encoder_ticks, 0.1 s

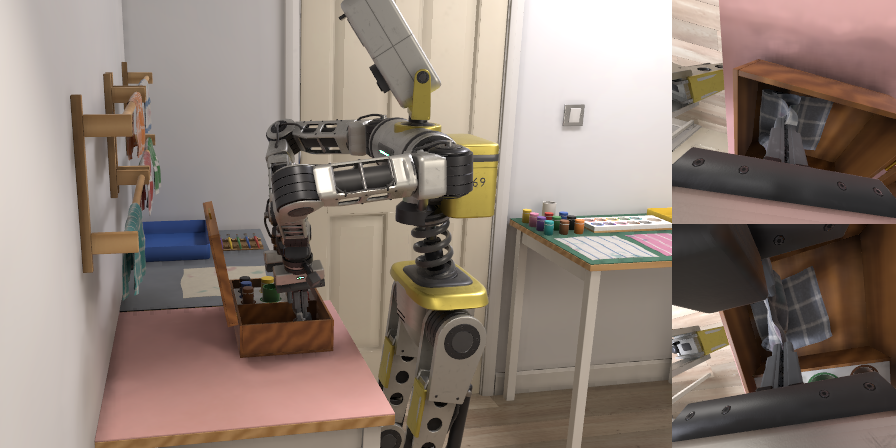R joints 86 46 -125 123 74 -51 -10, 293 -141 84, -9 19 -98, 100 0 -10, 3. L joints 87 4 -122 104 81 -48 12, 286 -56 79, -10 -19 -98, 100 -1 -10, 2. Torso joints 486. Base. Camera 572 1535 716, -22 -94 -25, -98 22 2
3032,2573,629,3443,2891,1473,1929,3,3033,2095,659,3229,2974,1503,2184,2,486,0,0,2048

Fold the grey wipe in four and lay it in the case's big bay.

3013,2547,635,3378,2940,1482,1876,1,3008,2101,661,3175,3016,1507,2110,0,486,0,0,2048
